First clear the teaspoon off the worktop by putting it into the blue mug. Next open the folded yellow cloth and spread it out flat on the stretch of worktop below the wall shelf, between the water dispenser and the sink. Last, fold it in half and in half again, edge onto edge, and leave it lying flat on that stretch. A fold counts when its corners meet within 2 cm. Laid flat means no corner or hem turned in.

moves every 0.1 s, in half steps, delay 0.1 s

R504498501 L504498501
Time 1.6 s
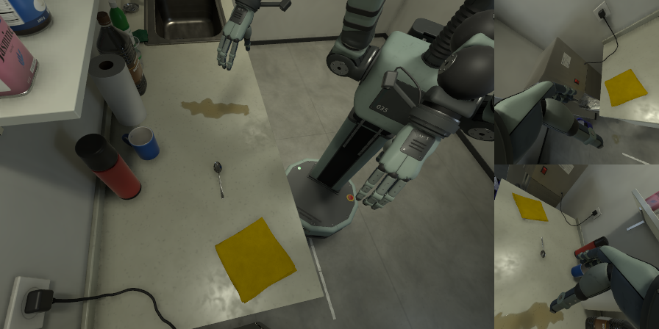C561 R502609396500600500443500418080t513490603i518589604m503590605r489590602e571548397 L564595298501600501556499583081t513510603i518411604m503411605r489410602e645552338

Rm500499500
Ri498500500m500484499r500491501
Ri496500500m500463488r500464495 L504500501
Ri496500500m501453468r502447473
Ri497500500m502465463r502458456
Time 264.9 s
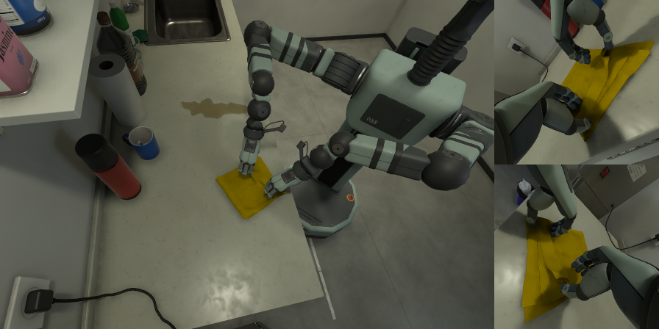C561 R515680348499600500472499404034t513516604i517563605m503563605r489563602e520620439 L536685331491600496593510536030t513482604i517439606m503439605r489439602e620613311

R504504491
R504506493
R503506497
R504506501
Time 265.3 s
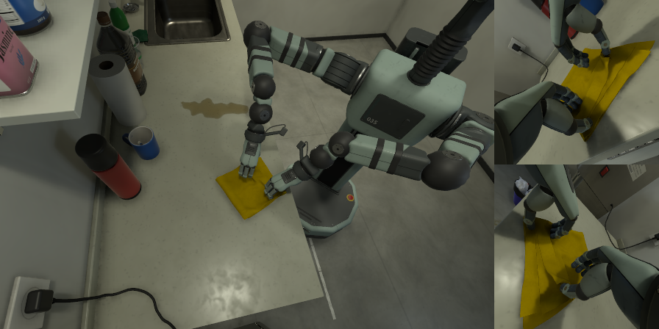C561 R515681346498600499471499404034t513516604i517562605m503563605r489563602e519620437 L536685331491600496593510536030t513482604i517439606m503439605r489439602e620613311

R504508501
R502508500
R502508500
R502508500
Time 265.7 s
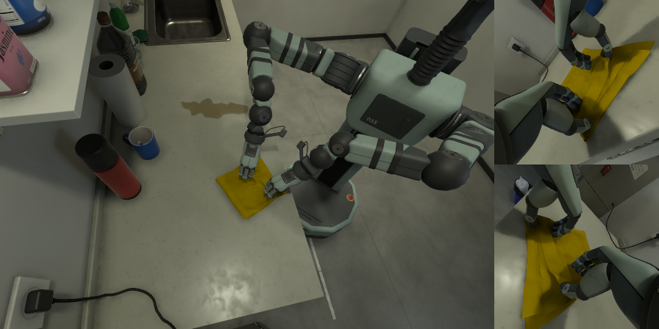C561 R515683346498600499471499404034t513516604i517562605m503563605r489563602e519620436 L536685331491600496593510536030t513482604i517439606m503439605r489439602e620613311

R504508501
R502506499
R502508499
R502508500
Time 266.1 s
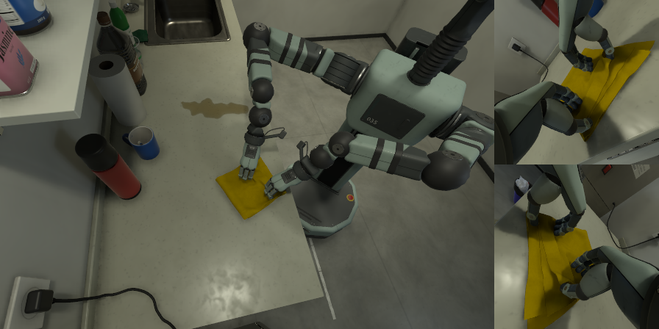C561 R515685346498600499471499404033t513516604i517562605m503563605r489563602e519621436 L536685331491600496593510536030t513482604i517439606m503439605r489439602e620613311

R504508501
R504506501
R502498500 L502498500t500501500
R502498500
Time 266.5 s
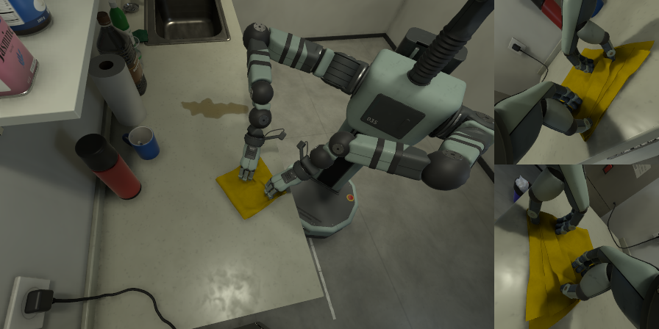C561 R515686346498600499471498404033t512516604i517562605m503563605r489563602e519621436 L536685331491600496593510536030t513482604i517439606m503439605r489439602e620613311

hold
hold
Rt500499500
hold
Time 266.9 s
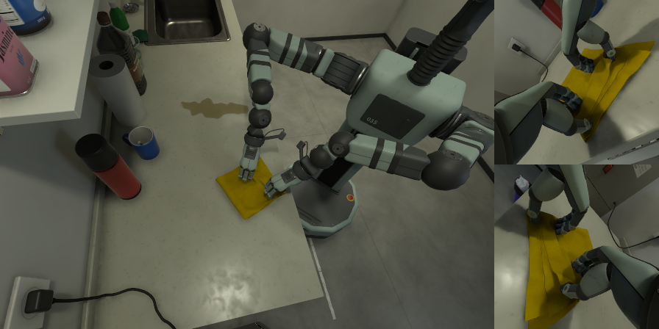C561 R515686346498600499471499404033t512516604i517562605m503563605r489563602e519621436 L536685331491600496593509536031t513483604i517439606m503439605r489439602e620613312

Ri501501500
R503500503498500501500 L504500501
R503502503496502501500t501500500 L504502501t500499501
hold
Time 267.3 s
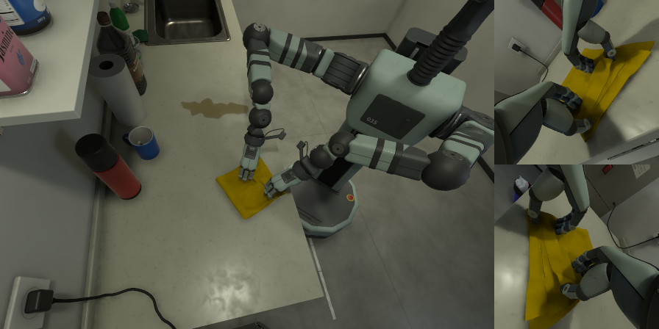C561 R515686346498600498471498404034t512516604i518563605m503563605r489563602e519621436 L536685331491600496593510536031t513483604i517439606m503439605r489439602e620613311

Rt501498500i500502500m500502500r500501500
R503502503t501493500i500505500m500505500r500505500
R503502505t501488500i499508500m500508500r500508500 Lt501501500
R504502507t501484500i499511500m500510500r500510500
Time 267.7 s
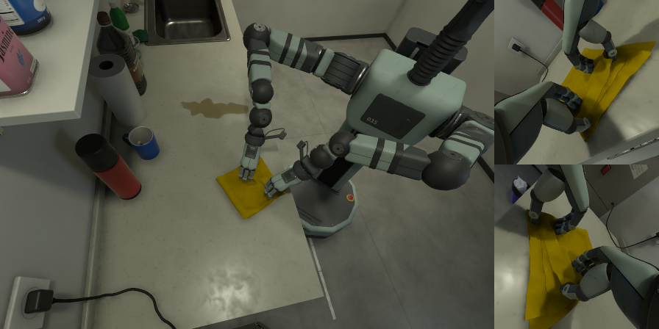C561 R516686347498600497471497404039t513514604i518566605m503566605r489566602e519622437 L536685331491600496593509536030t513482605i517439606m503439605r489439602e620613311

R504502507t501480499i500511500m500511500r500511500 Lt500501499
R504502507t500479498i500511500m500512500r500511500 L502500500
R504502509t500479496i500510500m500512500r500511500
R504502509t499484495i500507500r500508500 L502502500
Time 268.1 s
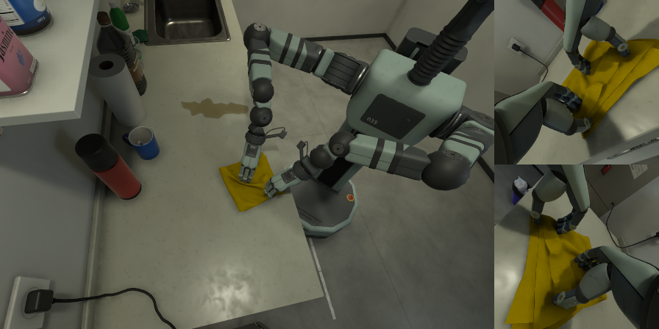C561 R516686347498600497470497405068t514497604i518578606m503578605r489578602e519622438 L536685331491600496593509536030t513482604i517439606m503439605r489439602e620613312

R504502507
R503500505t499498499
R503500505t499508504
R504500507502500500500t500511505 L502500499
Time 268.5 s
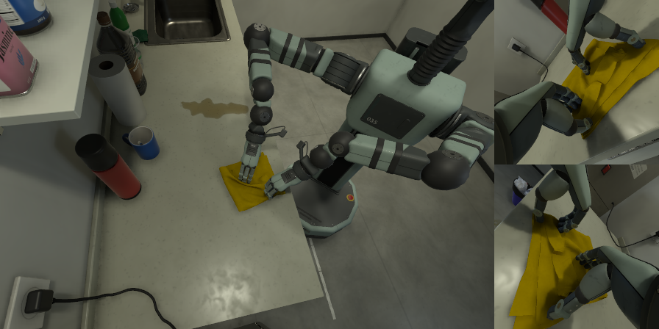C561 R516686349498600497470497405080t513483600i518586605m503586605r489586602e520623440 L536685331491600496593510536030t513482604i517439606m503439605r489439602e620613312

R504500507
R504502507t500508503 Lt499500501
Rt500508502i500498500m500497500r500498500 L502502500
R502502507t500514503i500493501m500495500r500495500
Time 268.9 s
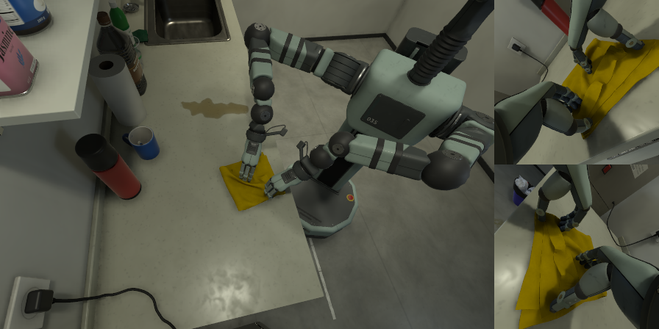C561 R517686350498600498470498405080t513490604i518586605m503586605r489586602e520624441 L536685331491600496593510536030t513482604i517439606m503439605r489439602e620613311

R502502507t500519503i500491502m500493500r500495500
R504502507t500515503i500493501m500494500r500494500 L502502499t499501500
Rt500508501i500497500r500495500
R503504503t500501500i500501499m500499500r500496500
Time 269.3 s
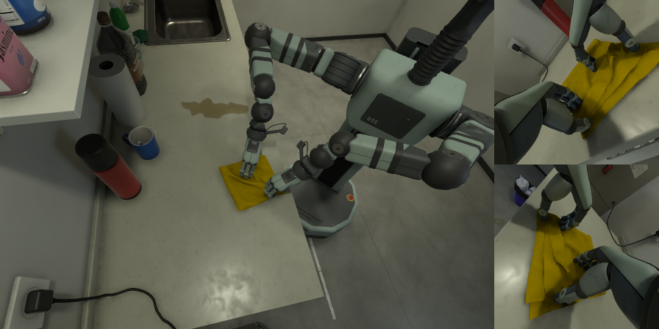C561 R517685352498600499471498404064t512501606i518577607m503579605r489579602e520624442 L536685331491600496593509536030t513481605i517439606m503439605r489439602e620613312

Rt500499499
Rt501498499r500498500
Rr500498500
Rr500498500 Lt499501500
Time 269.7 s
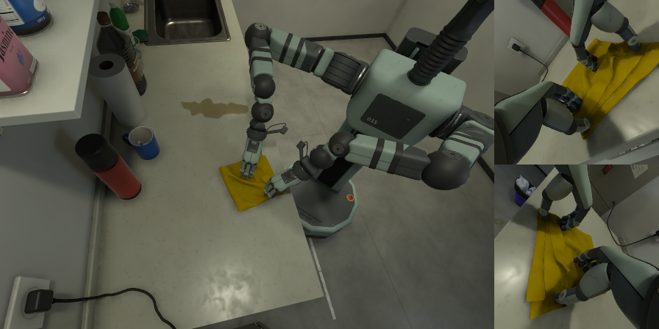C561 R517686352498600499471498404065t512500605i518578606m503578605r489576602e521624442 L536685331491600497593509536030t513482605i517439606m503439605r489439602e620613312

R498502501500498500500t501498500r500498500 L500502502
R489502501500496500500m500499500 L493502504
R481502503500494502500 L486500507500498500500
R476502504500492502500i500501499 L482500508
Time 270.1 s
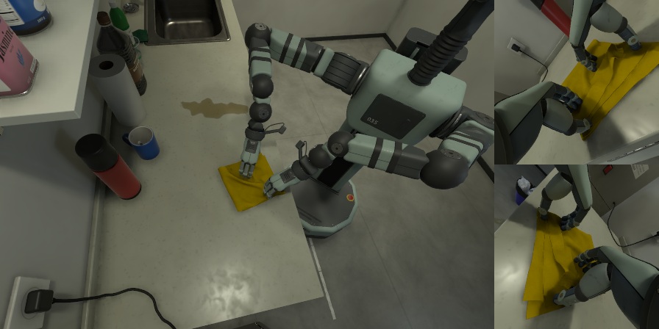C561 R516686352498600499472498404068t514498605i518579606m503578605r489574602e521625442 L535685331491600496593509536031t511483605i517439606m503439605r489439602e620613312

R472502505498490500500 L479502511500496502500
R470502505498490500500 L479500511t501500500
R470500503500490502500 L479500511500498500500
R470502503500490502500 L477500509500498500500
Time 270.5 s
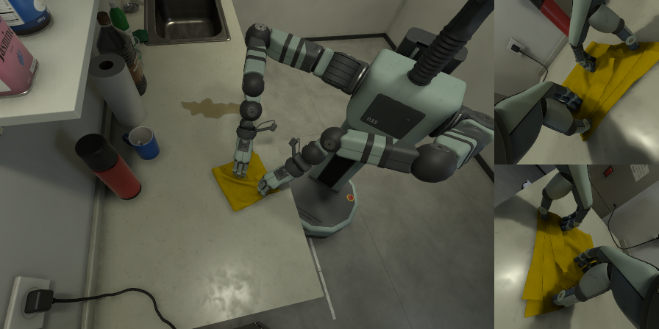C561 R510686353498600498478498402069t514497605i518579605m503578605r489574602e521626444 L531685333491600496592510538031t511483605i517439606m503439605r489439602e616614317

R475502502500492500500 L482500508t501500500
R483500502500494500500 L488500507500498502500
R491502502 L495500505t501500500
hold
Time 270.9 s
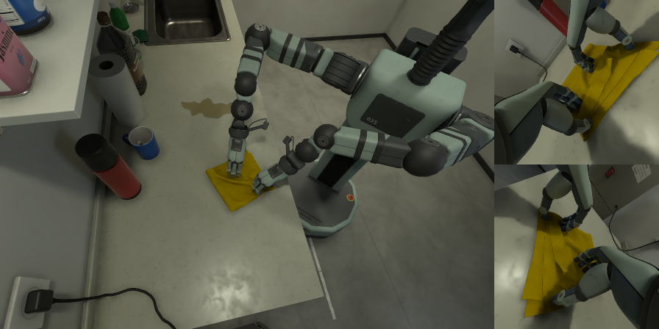C561 R505686353498600499484498401069t514497605i518579605m503578605r489574602e521625443 L526685335491600496591510540031t512482604i517439606m503439605r489439602e613615321

hold
R501482502 Lt501500500
R503466505t498503500i500498500
R506470508498504500500t499513501i500493501m500497500 Lt502500500
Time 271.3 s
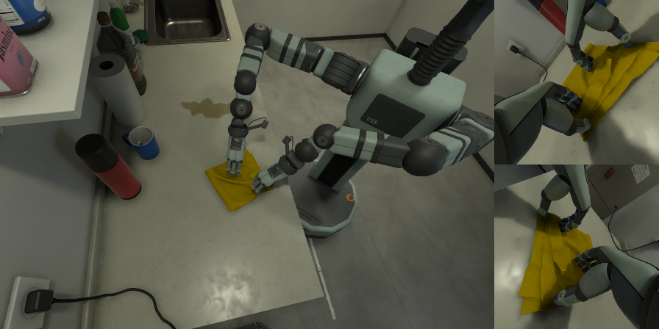C561 R504684354498600499484498401068t514498605i518579605m503578605r489574602e521625443 L526685335491600496591510540031t512482604i517439606m503439605r489439602e613615321

R509482513500510500500t500524500i500486501m500493500r500499500
R508492517500512500500t500498499i500498500m500497500r500497500
R508496517500512500500t500494498i500499499m500496500r500494500 Lt501500500
R510498517502512499500t500494499i500498499m500495500r500491500
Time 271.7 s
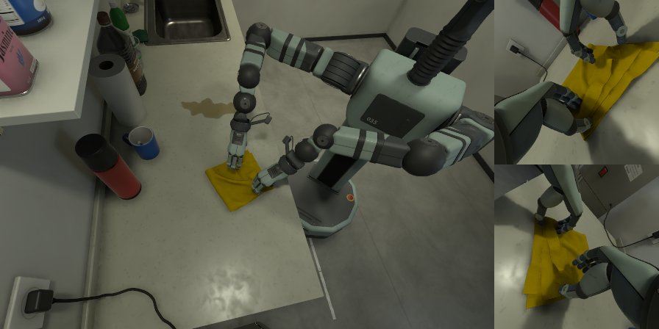C561 R506681356499600498478498403050t513509605i518571606m503573605r489572602e522626446 L526685335491600496591510540030t513482604i517439606m503439605r489439602e613615321

R510498517502512499500t500504500i500492500m500491500
R510498517500510498500t500509500i500495500m500490500r500495500
R508498517500510500500t500510500i500495500m500495500r500496500
R505498512500506500500t500505500i500495500m500496500 Lt500500501
